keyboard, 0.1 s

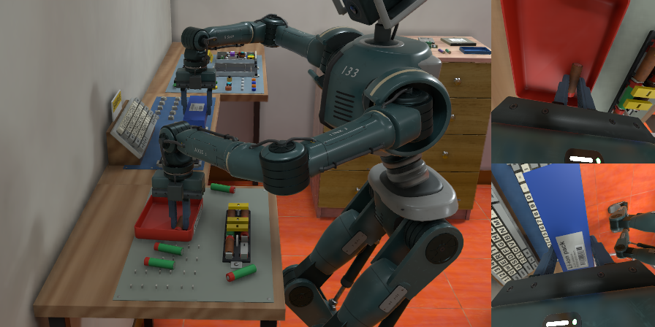R -134 579 1674, 0 100 0, 100 -1 -1, 58. L -141 689 1206, 0 100 -1, 99 0 -10, 16. Base. Camera 711, 0 41 91, 100 -1 0

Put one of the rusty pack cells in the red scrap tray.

R> x10 L> z10
